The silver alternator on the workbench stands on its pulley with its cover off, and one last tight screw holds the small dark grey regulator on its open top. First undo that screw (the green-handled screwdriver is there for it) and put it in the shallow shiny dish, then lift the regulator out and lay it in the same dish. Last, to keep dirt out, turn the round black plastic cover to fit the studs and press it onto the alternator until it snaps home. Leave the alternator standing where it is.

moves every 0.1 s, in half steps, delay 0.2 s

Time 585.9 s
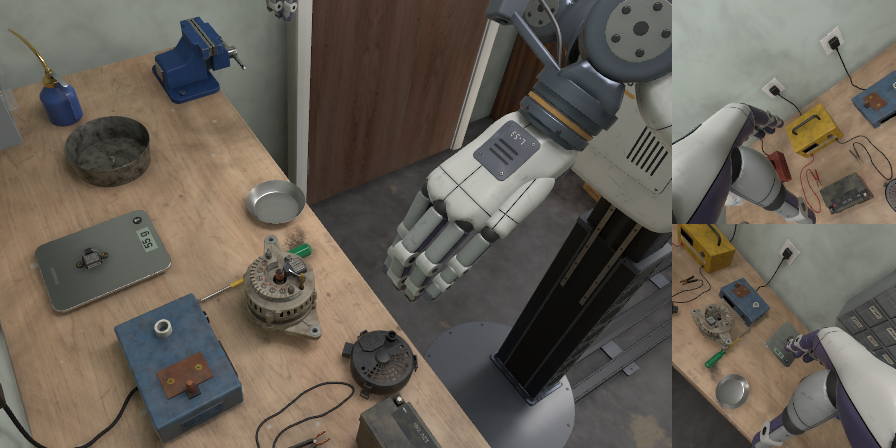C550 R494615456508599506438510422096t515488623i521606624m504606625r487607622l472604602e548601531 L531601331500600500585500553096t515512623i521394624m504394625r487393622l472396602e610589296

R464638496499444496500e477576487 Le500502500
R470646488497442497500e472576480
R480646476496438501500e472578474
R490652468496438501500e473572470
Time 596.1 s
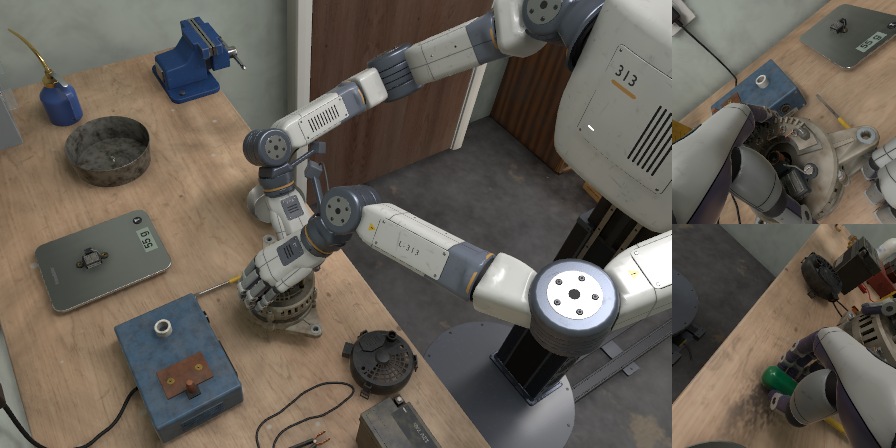C550 R494725421497600498556500417019t517533623i521567625m504567625r487566622l472564609e539668493 L486702387495599514592499540096t518523619i523392623m504394625r488397622l473404607e578642341

R484422543503510490500
R474408549507518481500
R465404551510528472500
R457406550513534466500
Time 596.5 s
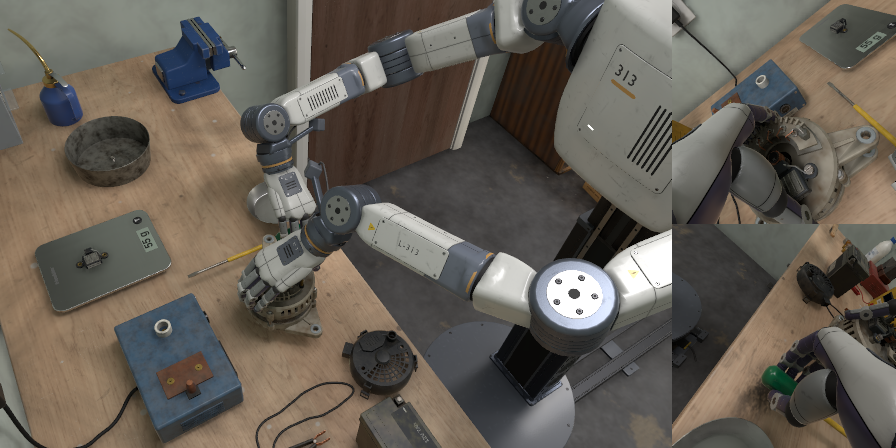C550 R493712430501600500552499415019t517533623i521567625m504567625r487566622l472564609e537661501 L486702387495599514592499540096t518523619i523392623m504394625r488397622l473404607e578642341

R455408550515538463500t500523491i499485495m500492497
R456412548513540462500
R459420545508542465500
R465432538500544469500
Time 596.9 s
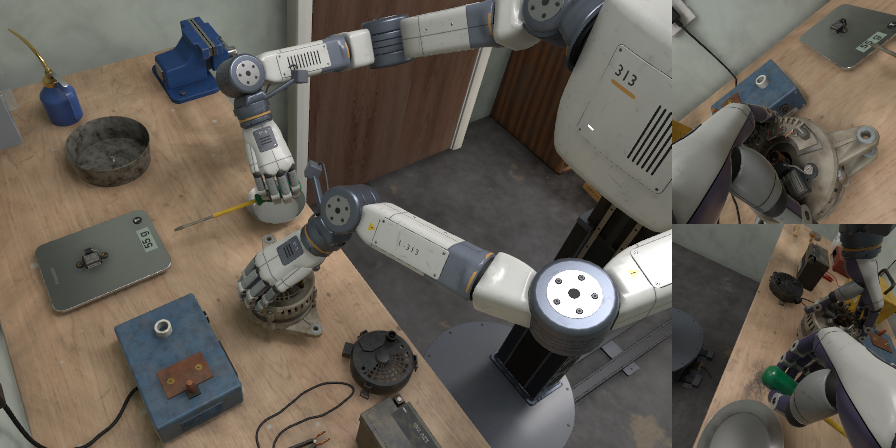C550 R485693440525597505530497405019t516533623i521567625m504567625r487566622l472564609e531653500 L486702387495599514592499540096t518523619i523392623m504394625r488397622l473404607e578642341

R471444529495548474500
R475458522489550480500e516486538
R479468515483552485500
R484474512480554488500e542506551
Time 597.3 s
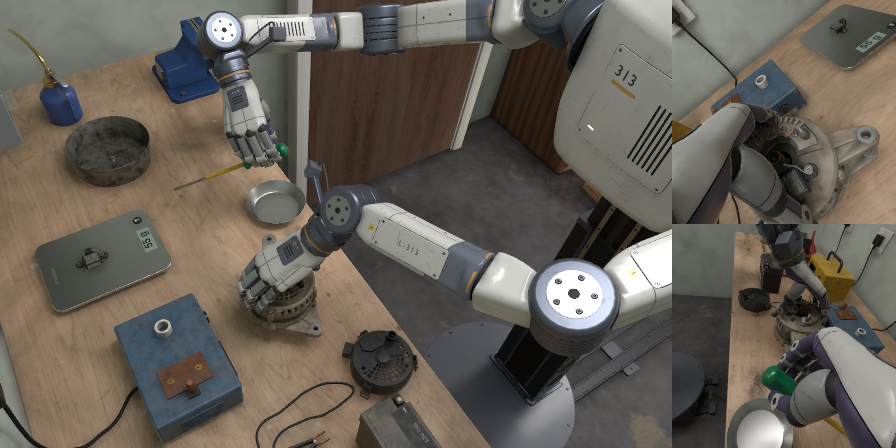C550 R480681447543590496503494400019t516533623i521567625m504567625r487566622l472564609e530650502 L486702387495599514592499540096t518523619i523392623m504394626r488397622l473404607e578642341

R487476509478556488500e551514549
R487478509478556490500
R487478509478556490500
R487478509478554490500
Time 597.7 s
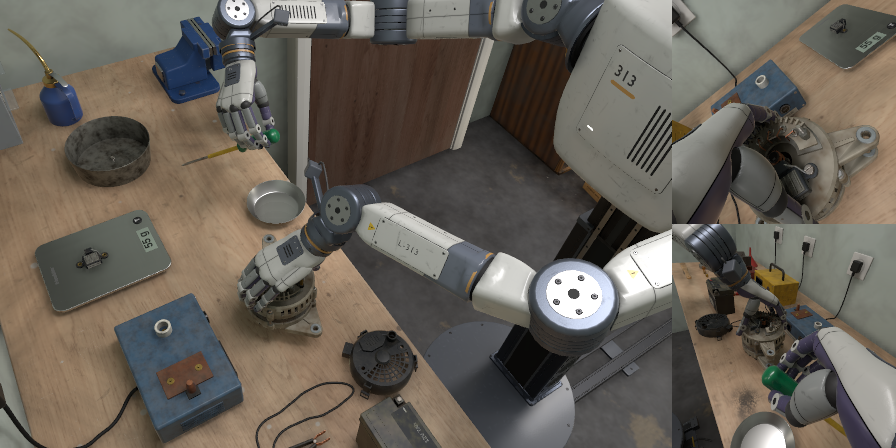C550 R477675448544584468466483408019t516533623i521567625m504567625r487566622l472564609e538650511 L486702387495599514592499540096t518523619i523392623m504394626r488397622l473404607e578642341

R490478507478554488500
R490478507478554488500
R490478507478554490500
R490478507478554490500
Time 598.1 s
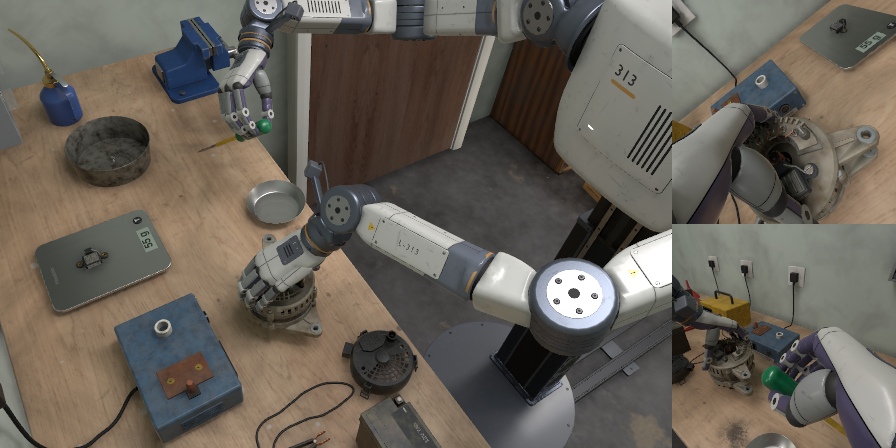C550 R474669449531573438429474434019t516533623i521567625m504567625r487566622l472564609e553654522 L486702387495599514592499540096t518523619i523392623m504394626r488397622l473404607e578642341

R490480506478556488500
R490478506478556488500e560502529
R490478506480556490500
R493480504480552490500
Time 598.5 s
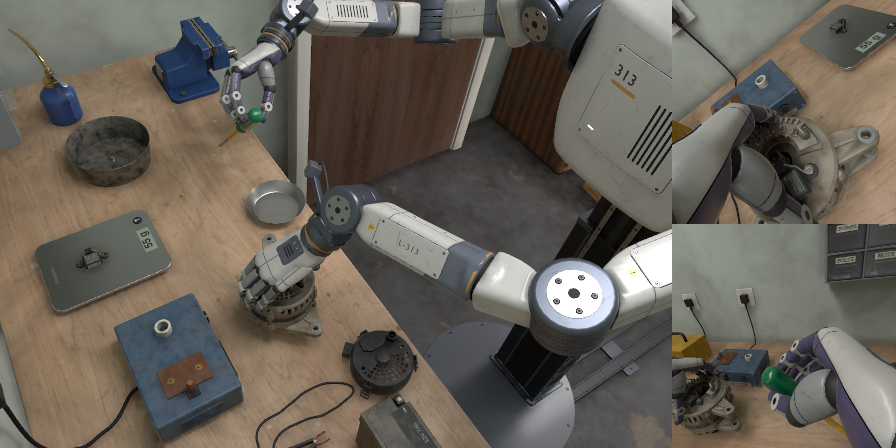C550 R471664450509560421408473470019t516533623i521567625m504567625r487566622l472564609e565657526 L486702387495599514592499540096t518523619i523392623m504394626r488397622l473404607e578642341

R494482500480546490500e532486519
R494482498480544488500r501499500e525512501
R492484500477544485500e527558470
R489488501472546482500e525596439
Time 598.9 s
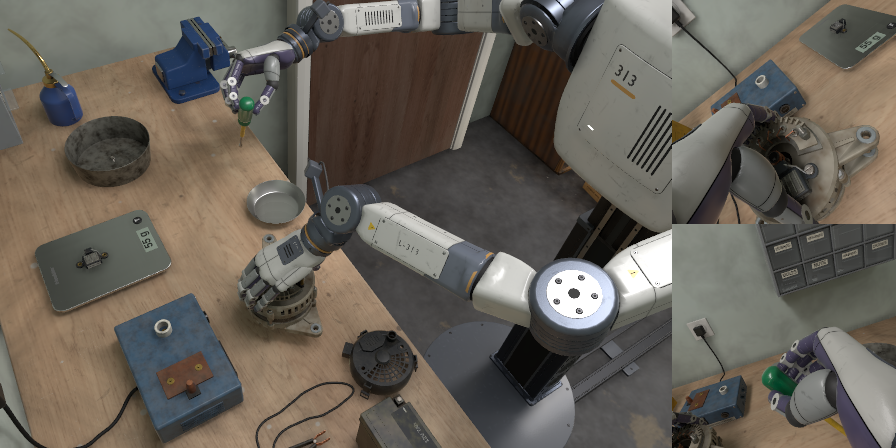C550 R469660451484549415403478506019t516533623i521567625m504567625r487566622l472564609e572655530 L486702387495599514592499540096t518523619i523392623m504394626r488397622l473404607e578642341

R487494501467544476500
R488498499464538473500
R490504499462534471500
R490508499460532470500t502524491m500491497
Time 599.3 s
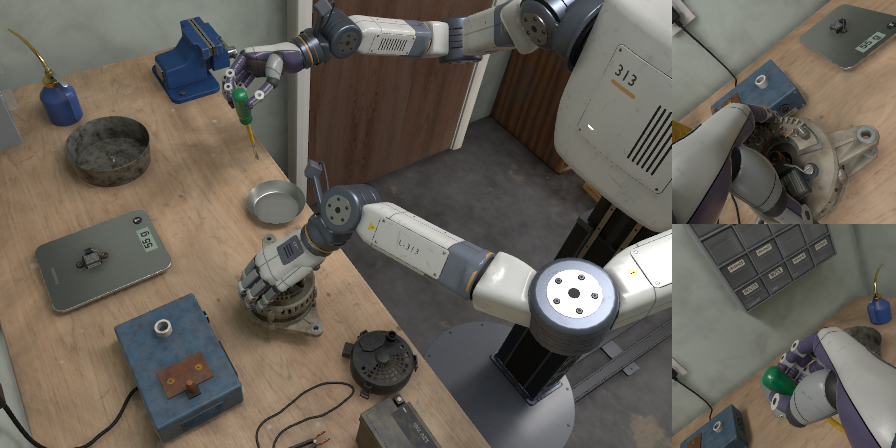C550 R467657451463536414407496538019t516533623i521567625m504567625r488567622l472564609e576673516 L486702387495599514592499540096t518523619i523392623m504394626r488397622l473404607e578642341

R490508497459530470500
R490508497457528469500 Lt493456506i496541504m503528500r503513502
R490508497459528470500
R490508497459530468500
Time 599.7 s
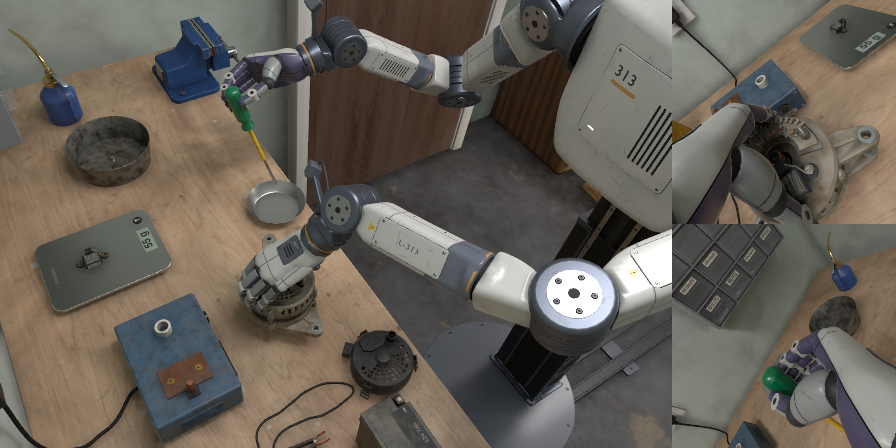C550 R465657451452522415418522552019t516533623i521567625m504567625r488567622l472564609e576683504 L486702387495599514592499540096t518523619i523392623m504394626r488397622l473404607e578642341

R491506495459530468500e482524431
R491506495457530467500e479520432
R491508493459528470500e479516432
R491512493459528470500e478514430
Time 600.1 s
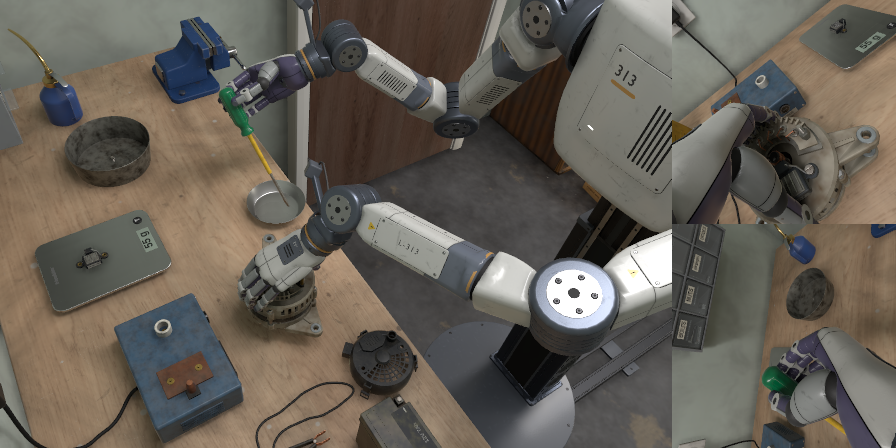C550 R463658451439510422437554556019t516533623i521567625m504567625r488567622l472564609e573689490 L486702387495599514592499540096t518523619i523392623m504394626r488397622l473404607e578642341

R493522490457526467500e484512431
R496538486457524467500e492510433
R498558479457520467500e507510452
R500570477460516470500e519508476
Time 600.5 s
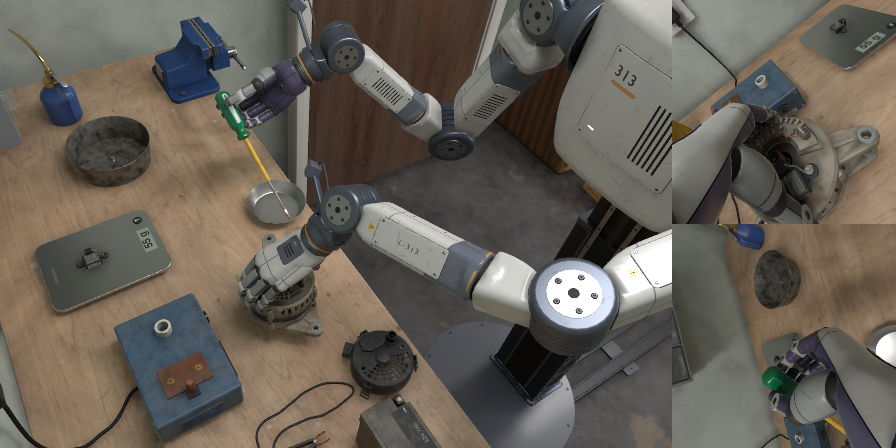C550 R461661450425502434465583543019t516533623i521567625m504567625r488567622l472564609e569693473 L486702387495599513592499540096t519523619i523392623m504394626r488397622l473404607e578642341

R502568478471512477500e525508486
R505556483481508486500
R504542485
R505528489497500497500t503524490
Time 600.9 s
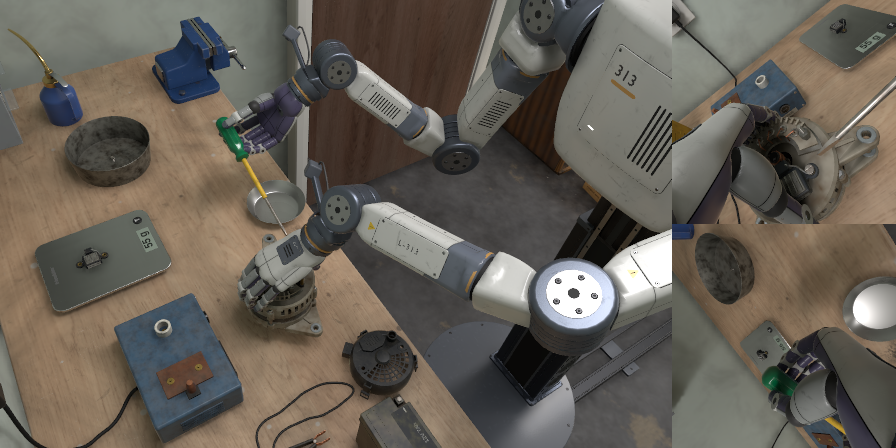C550 R461672447419501442483595525019t516533623i521567625m504567625r488567622l472564609e572694469 L486702387496599514592499540096t519523619i523392623m504394626r488397622l473404607e578642341

R502514494
hold
hold
hold
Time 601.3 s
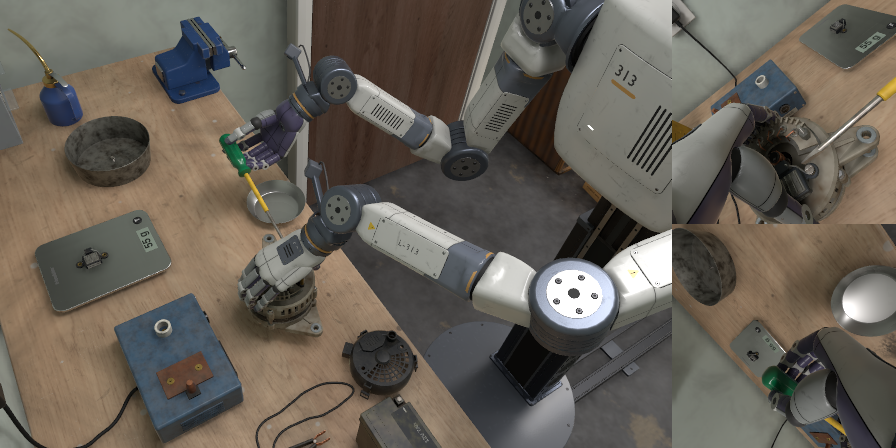C550 R462678444418501443486597522019t516533623i521567625m504567625r488567622l472564609e576695467 L486702387496599514592499540096t519523619i523392623m504394626r488397622l473404607e578642341

hold
Li495542504m503527500r502512502
hold
R499498498
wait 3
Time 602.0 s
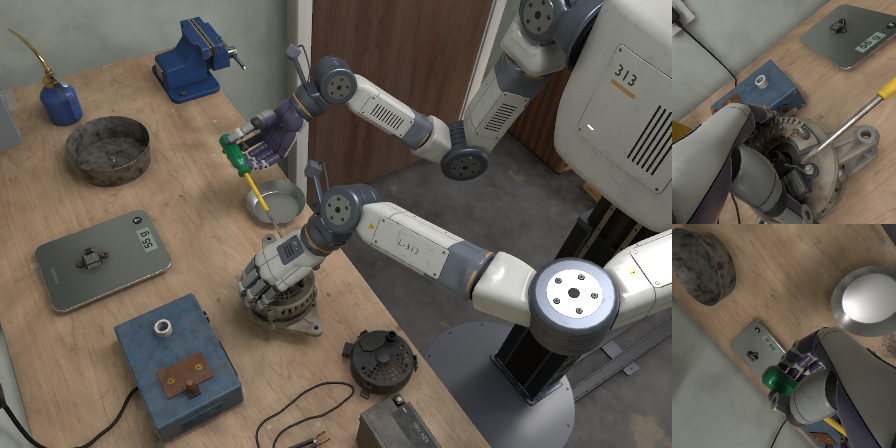C550 R462678444418501443486597522019t516533623i521567625m504567625r488567622l472564609e576695467 L486702387496599514592499540096t519523619i522392623m504394626r488397622l473404607e578642341

R489504495502492501500
R480508490502486501500
R482510491e485494525
R491510493e496496524
R497508497
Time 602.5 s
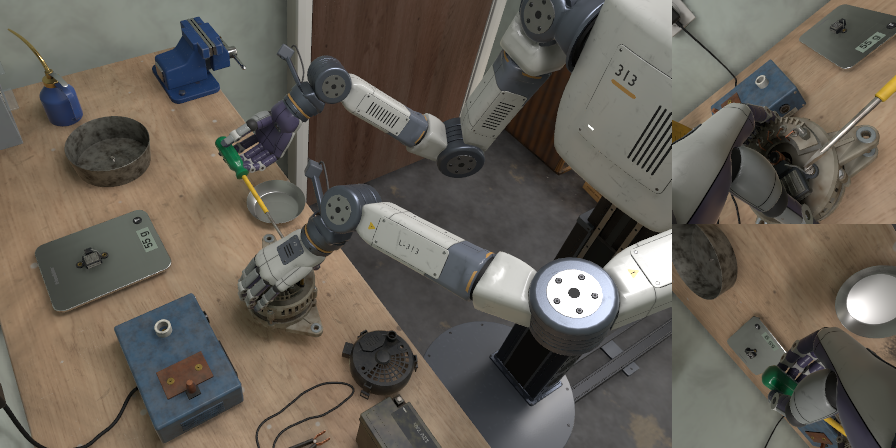C550 R459679443422501438484596522019t516533623i521567625m504567625r488567622l472564609e573694469 L486702387496599513592499540096t519523619i522392623m504394626r488397622l473404607e578642341

R499506498
hold
hold
hold
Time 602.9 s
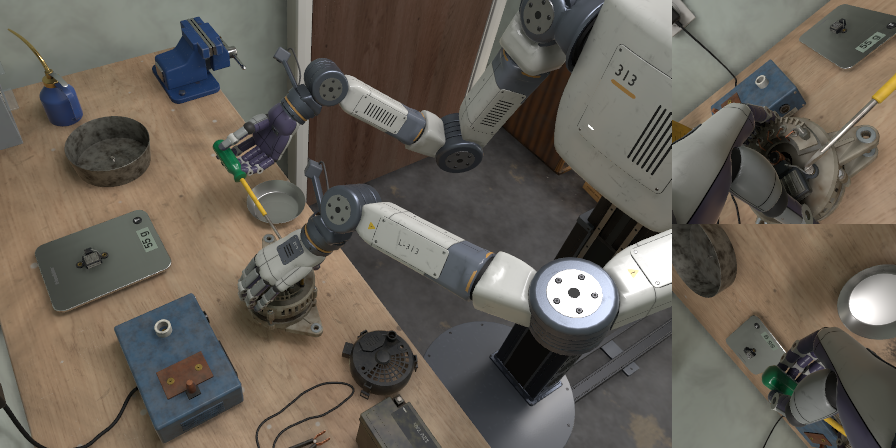C550 R459681443422501438484596522019t516533623i521567625m504567625r488567622l472564609e573694471 L486702387496599513592499540096t519523619i522392623m504394626r488397622l473404607e578642341

R498502499
hold
R497504497 Li496543504r502511502
R497506497
R499508498502498501500m501490496r499499500
R498506499
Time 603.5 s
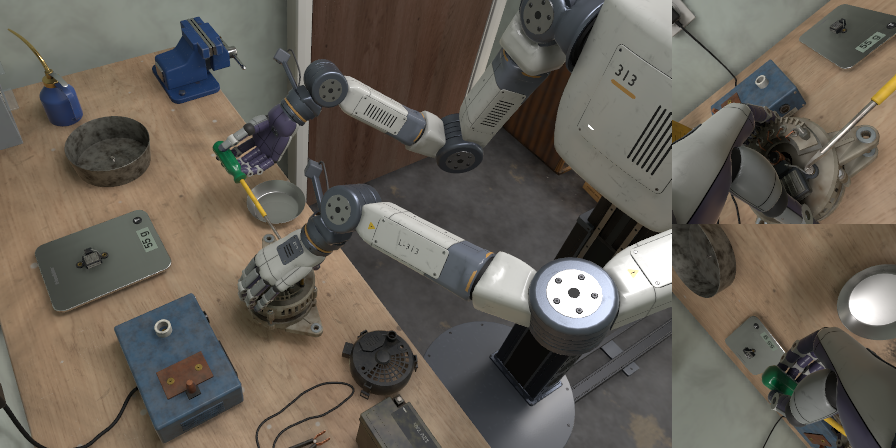C550 R459681442422501438484596522019t516533623i521567625m504567625r488567622l472564609e573694471 L486702387496599513592499540096t519523619i522392623m504394626r488397623l473404607e578642341

R497506497
R495504496
R497506497
R498508499
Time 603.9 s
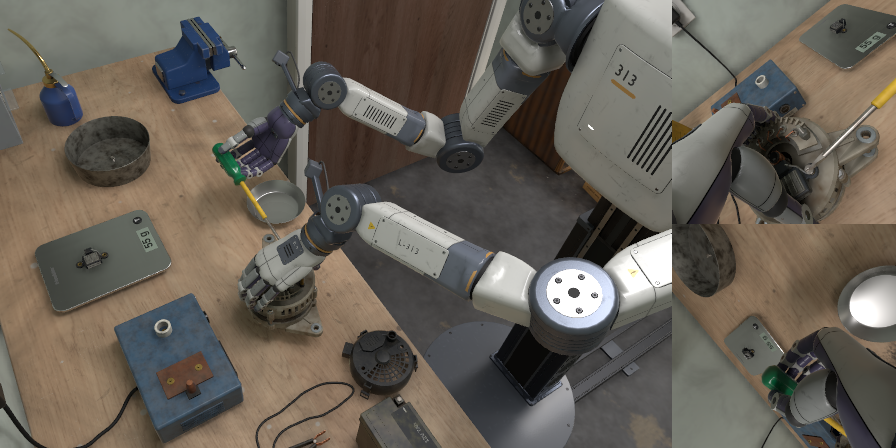C550 R458682442422501437484596522019t517533623i521567625m504567625r487567622l472564609e573694471 L486702387496599513592499540096t519523619i522392623m504394626r488397623l473404607e578642341

R502514501
R502514501
R500510500
Rt500523490i499485496m500491496r501495498
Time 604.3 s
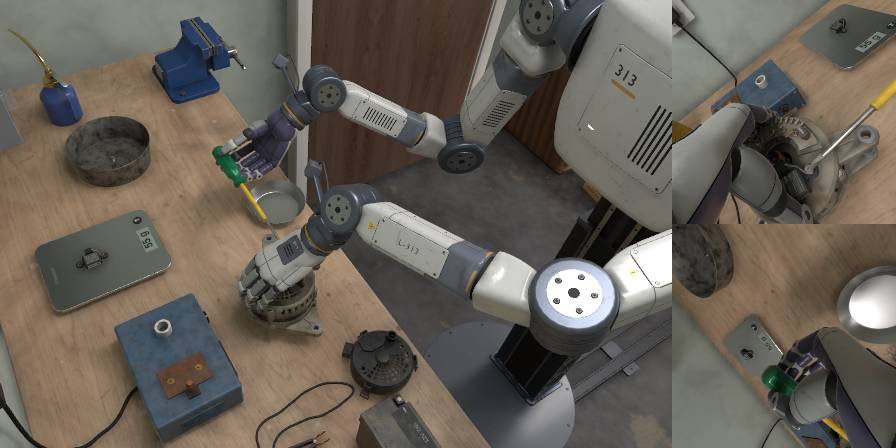C550 R459684442422502437484596522019t517533623i521568625m504567625r487567622l472564609e575694471 L486702387496599513592499540096t519523619i522392623m504394626r488397623l473404607e578642341

hold
hold
Rr500498500
R497498497
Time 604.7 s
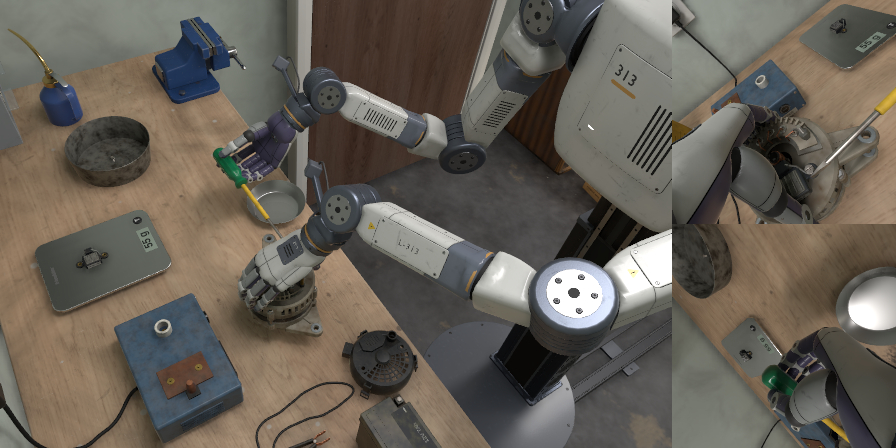C550 R459685442422501437484596522019t517533623i520568625m504566624r488565621l472564609e575695471 L486702387496599513592499540096t519523619i522392623m504394626r488397623l473404607e578642341

R495500496
hold
Rt500523490r500496499
hold
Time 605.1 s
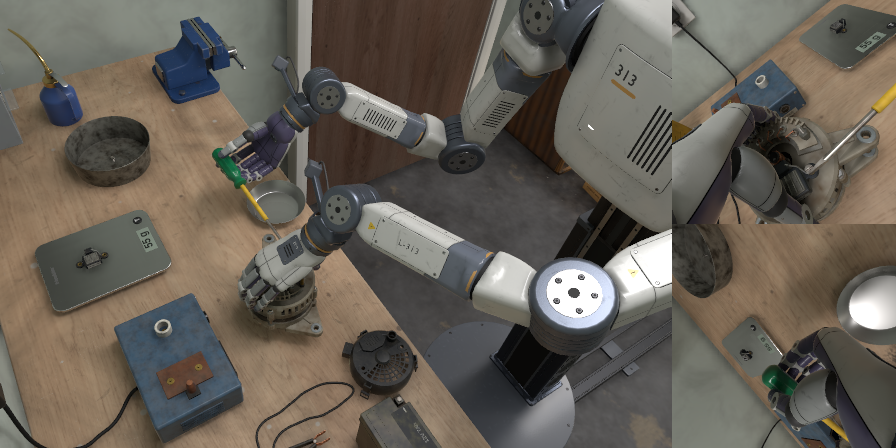C550 R458685442422502437484596522019t517533623i520568626m504567625r487565622l472564609e574694470 L486702387496599513592499540096t519523619i522392623m504394626r488397623l473404607e578642341

hold
R498492499
R498486499
R496486499
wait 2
